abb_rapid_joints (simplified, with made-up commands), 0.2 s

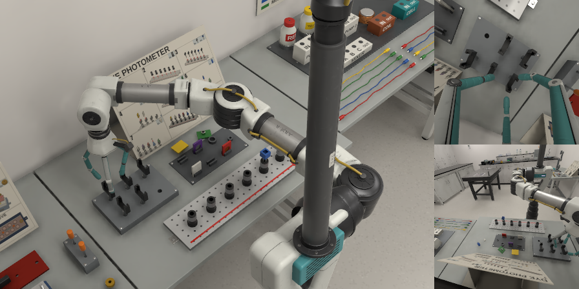R joints 101 -2 -92 45 -85 92 136, 654 128 107, -1 0 -100, -3 100 0, 64, tips 0 -38 199, 33 19 200, -33 19 200. Torso joints 268. Base. Camera -328 556 1406, 51 -43 -75, -65 -76 0
MoveAbsJ [101.0,-2.0,-92.1,45.3,-84.9,91.7,135.8], v10, fine, tool0;
g_MoveTo 63.6;
Set_thumb [0.0,-38.4,199.4];
Set_index [33.2,18.8,199.5];
Set_middle [-33.1,19.0,199.6];
Set_torso [268.4];
Set_base [0.0,0.0,0.0];

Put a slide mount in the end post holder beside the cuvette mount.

MoveAbsJ [99.5,-1.8,-92.7,45.8,-85.5,90.1,136.1], v80, fine, tool0;
g_MoveTo 63.9;
Set_thumb [0.0,-38.2,199.4];
Set_index [33.4,18.8,199.6];
Set_middle [-33.3,18.8,199.6];
Set_base [0.0,0.2,0.0];
